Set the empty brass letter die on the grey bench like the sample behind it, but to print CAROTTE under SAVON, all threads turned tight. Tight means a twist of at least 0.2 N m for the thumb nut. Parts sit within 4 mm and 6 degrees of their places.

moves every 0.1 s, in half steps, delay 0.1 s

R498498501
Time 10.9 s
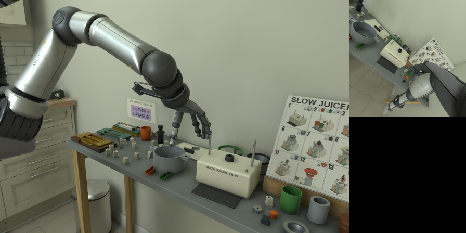C516 R508557395500600500575500566081t513490603i518589604m503590605r489590602e434491417

Rm500499500
Ri498500500m500484499r500491501
Ri496500500m500463488r500464495
Ri496500500m501453468r502447473
Ri497500500m502465463r502457456
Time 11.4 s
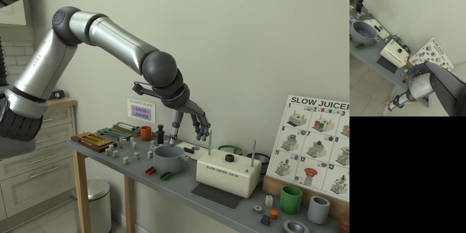C516 R508557395500600500575500566068t513490603i514589604m504552592r489553596e434491417

Rm501485473r502481464
Rr501496482
Rm500499495r500499494
Rt500501500m500500496r500501495
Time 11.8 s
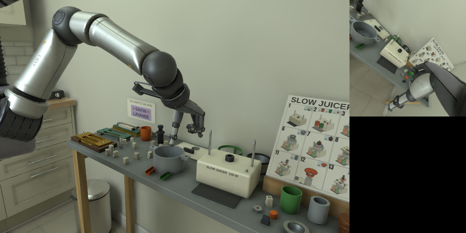C516 R508557395500600500575500566061t513489603i513589604m505537565r492533559e434491417

R499494503t500509501i500492501
R499486503t500514501i500489501r500501498
R498484501t500515501i500486501
R496488501t500513500i500487500
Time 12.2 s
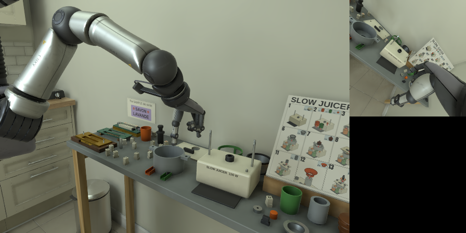C516 R508555395500600500575500566042t513502605i513577605m505537562r491534556e433490417

Rt500512500i500487500
Rt500503500i500499500
Rt501513499i501489499m500500499r500500499
Rt500502500i500496500m501500500r500499500
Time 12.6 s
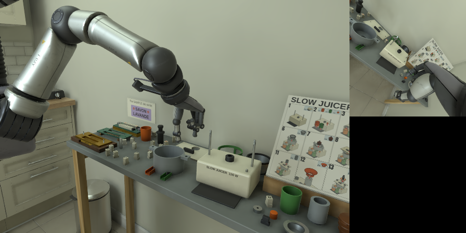C516 R508555395500600500575500566026t513513605i513567605m505537562r491534555e433490417

Rt500502500
Rt500510498i500489498m500500499r500500499
R497498503t499500500i499500500m500500501r500501500
Rt500498500
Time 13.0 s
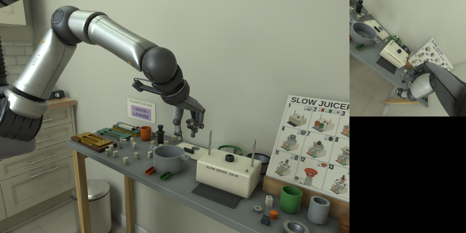C516 R508555395500600500575500566014t513521604i513557604m505537561r491534555e433490417

Rm500500501r500500501
hold
Rt500499500i500501500
hold
B500499500
B501494502
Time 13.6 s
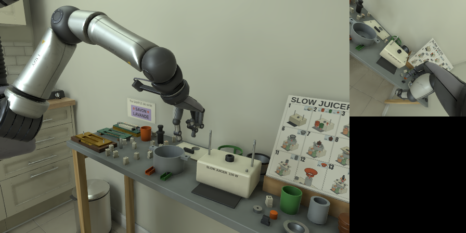C516 R508555396500600500575500566022t513516604i512563605m505537563r491534556e433490417

B504484505
B506473509
B509462512
B511453514
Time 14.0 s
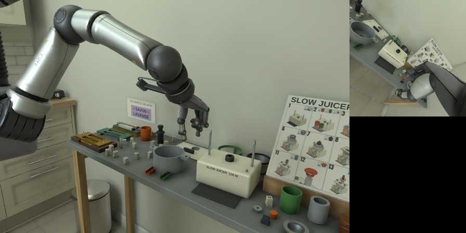C516 R514554394500600500574500567022t513516604i512563605m505537563r491534556e442490413

B513446516
B514441519
B515437521
B516434521
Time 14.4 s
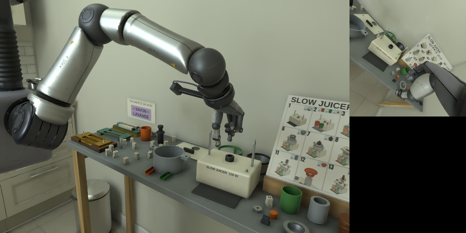C516 R536555388500600500571500571022t513516604i512563605m505537563r491534556e463490403

B516434521
B515435520
B514438519
B513443518
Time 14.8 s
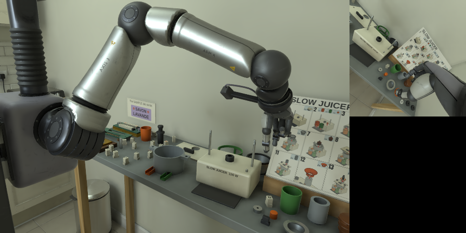C516 R562555382500600500566500575022t513516604i512563605m505537563r491534556e487490393

B512450516
B510459513
B508468510
B505478507
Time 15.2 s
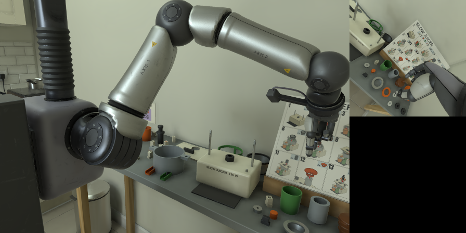C516 R581555379499600500563500578022t513516604i512563605m505537563r491534556e504490387

B502488504
hold
hold
hold
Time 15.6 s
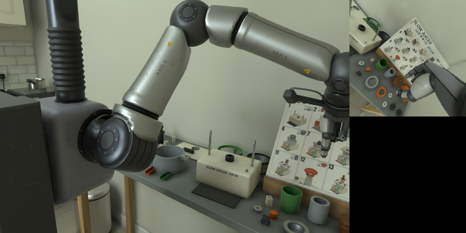C516 R584555379500600500562500578022t513516604i512563605m505537563r491534556e506490386

hold
hold
hold
hold
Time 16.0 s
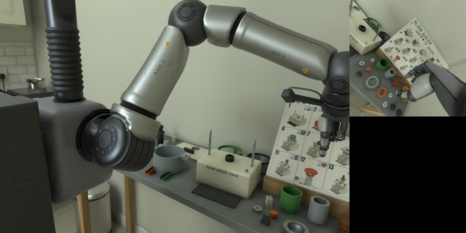C516 R584555378500600500562500578022t513516604i512563605m505537563r491534556e507490386

hold
R497500503
R496512506499496504500
R489532512497490511500
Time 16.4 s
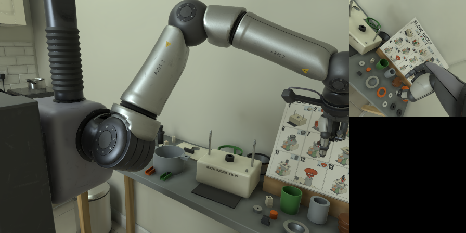C516 R584555379500600500562500578022t513516604i512563605m505537563r491534556e507490386

R480556522496482520500e526512489
R468578532494472527500e534516482
R457594542494464534500e543522477
R444604546496456539500e551530476
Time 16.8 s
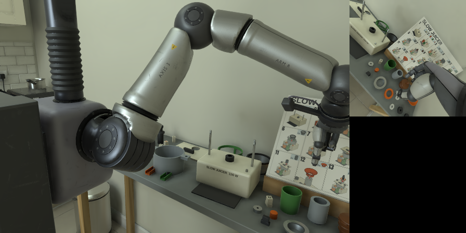C516 R580566383487599497551509585022t513516604i512563605m505537563r491534556e512493384

R433610552498448543500e559538474
R421612554501440546500e563544468
R413606555505434545500e566552463
R408596554510430541500e564558459
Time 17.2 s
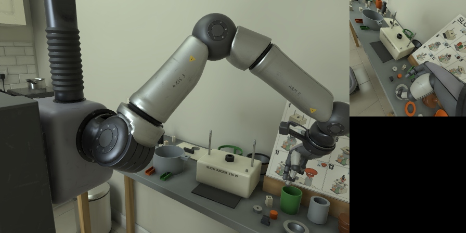C516 R567585391464592487517520597022t513516604i512563605m505537563r491534556e523500379

R410582551515428537500e563564454
R417566549519428532500e559568449
R431550544525428523500e554572446
R446538539530432513500e546572442
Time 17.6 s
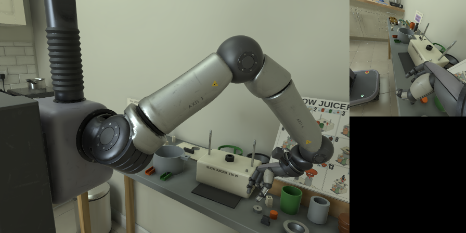C516 R552600400452584476470510595022t513516604i512563605m505537563r491534556e533512371

R465526535533436504500e538572437
R485516530536444494500e531572437
R504508524536452488500e525574435
R523500518535462480500e516568435
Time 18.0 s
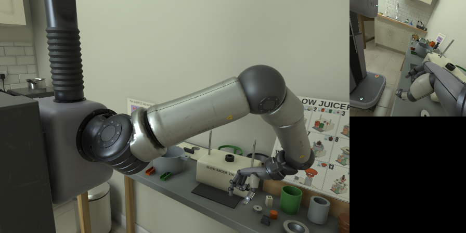C516 R546605406460588476436492576022t513516604i512563605m505537563r491534556e540525360

R537494509532470475500e507562434
R549490501528478471500e503558440
R554488492526486470500e497552442
R559486487521492470500e495548449
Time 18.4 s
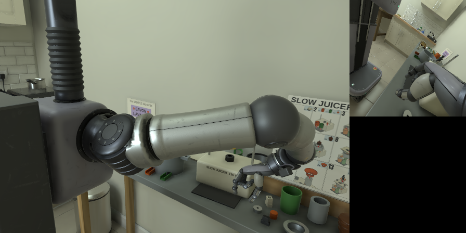C516 R554604407477596488422489561022t513516604i512563605m505537563r491534556e541535349

R559484480518498471500e493540454
R553484476513502475500e490532459
R545486476509504478500e491524467
R533488480505502484500e492516477
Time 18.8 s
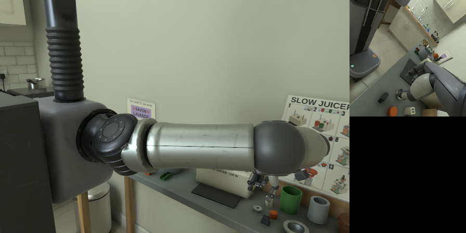C516 R565602404493600498420496560022t513516604i512563605m505537563r491534556e539541341

R521492489503502489500e495514485
R511496494e498506494
hold
hold
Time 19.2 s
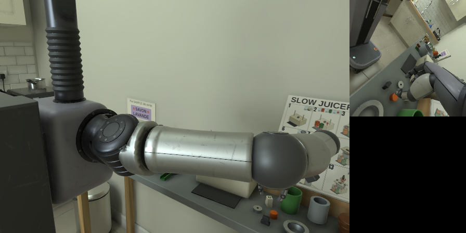C516 R569601402500600500420500561022t513516604i512563605m505537563r491534556e539543340

hold
R498516501
R498534501
R498546501
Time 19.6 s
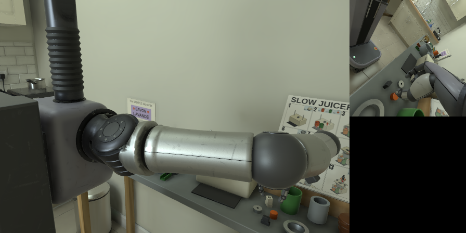C516 R569604402500600500420500561022t513516604i512563605m505537563r491534556e539543340

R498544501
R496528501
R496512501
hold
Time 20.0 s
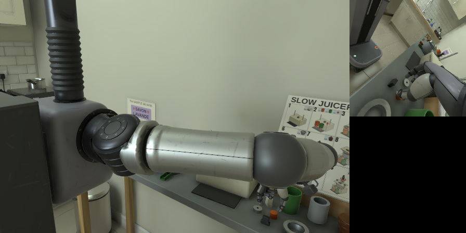C516 R569610402500600500420500561022t513516604i512563605m505537563r491534556e539544341

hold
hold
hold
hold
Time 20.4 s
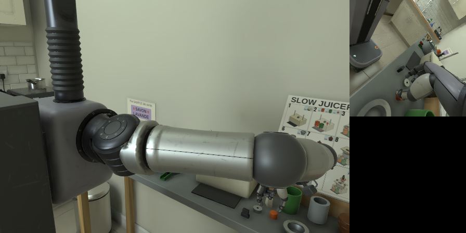C516 R569610402500600500420500561022t513516604i512563605m505537563r491534556e539544341

hold
hold
R498484501
R494470502
R475470515500502500500
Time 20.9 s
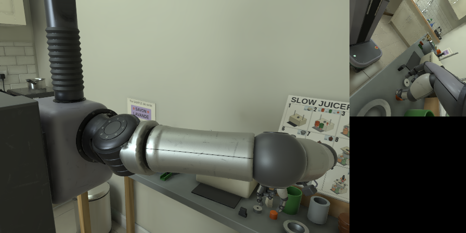C516 R569608402500600500420500561022t513516604i512563605m505537563r491534556e539543341

R453482529500504500500
R435498539500506500500
R435510539500508500500
R451520529
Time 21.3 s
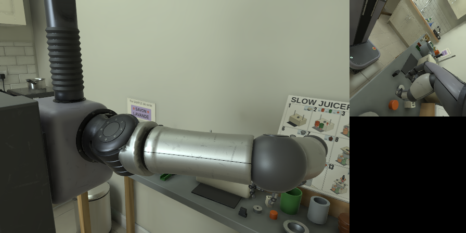C516 R561606407500600500422500563022t513516604i512563605m505537563r491534556e538544338

R473524515
R489518506
hold
hold
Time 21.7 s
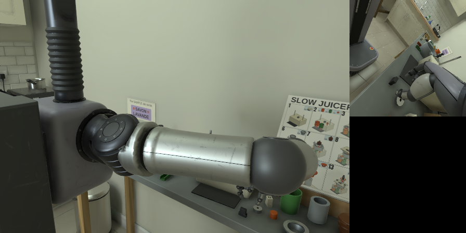C516 R557609410500600500423500564022t513516604i512563605m505537563r491534556e538545338

hold
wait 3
R490510501t500502500i500498500
R482522502t500506499i501494499m500500499r500500499
R478532503t500501500i500499500m500499500r500500499
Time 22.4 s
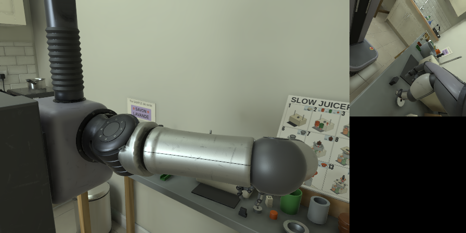C516 R556611410500600500423500564020t513517604i512562605m505537562r491534556e538545338

R482534502t500506499i500495499m500500499r500500499
R488532502502498499500t500501501i500499501m500500501r500500501
R494528500t500503501i500497501r500500501
R498516501t500502501i500497501m500500501
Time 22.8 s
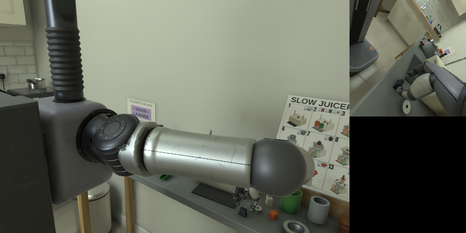C516 R553617410500600500423500564014t513521604i513559605m505536562r491534555e538546339

Rt500504500i500494500
Rt499505500i500493500
Rt500505500i501493500
Rt500503500
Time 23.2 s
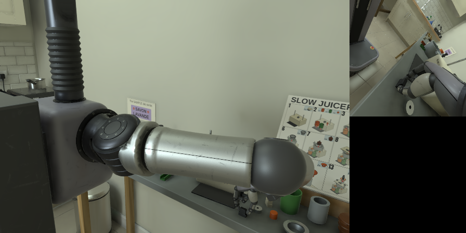C516 R553618410500600501423500563008t513524605i513553606m505536563r491534556e539546339

R498500501t501505498i501493497m500500499r500500499
R498500501t501511496i501489495m500500497r500500497
Rt502516495i502486494
Rm500500497
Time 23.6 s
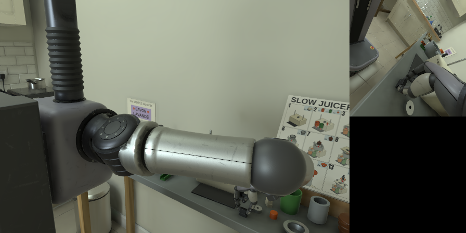C516 R553618410500600501423500563006t513525604i513551605m505537561r491534554e539546339

R498494501m500500497r500500498
R498478501t501514495r500500498
R495460504500504500500m500500497r500500498
R478448522500520500500
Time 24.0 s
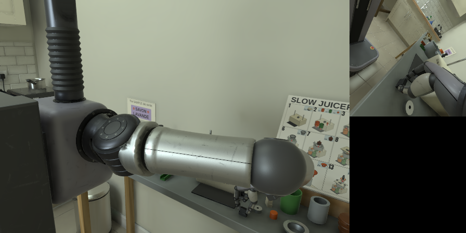C516 R553616410500600501423500563006t513525604i513551605m506537558r492534551e538546338

R456446544498540501500m500500497r500500498
R434450567497560499500
R421456579500572500500
R416460583502578499500t502514496m500501498r500501498
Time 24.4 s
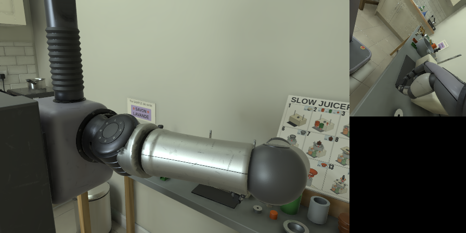C516 R545608418501600499441501581006t513525604i513551605m506537555r492534549e536547334

R416460583503578501500
R419462580501574502500e515460539
R423464579501572502500e522444558
R424466576503570501500r500501499
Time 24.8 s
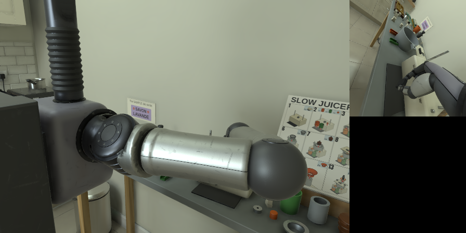C516 R531601432501600499483501599006t513525604i513551605m506538553r491535548e538541339

R424466576503570501500e520430603
R426468575503570501500e514428622
R430468574503568501500e503430634
R436470568504562501500e491440632
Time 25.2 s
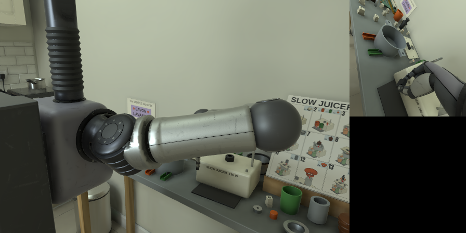C516 R518595445500600499525501597006t513525604i513551605m506538553r491536547e541528360

R448476551503548501500
R463484536503534501500
R480490517
R492496507
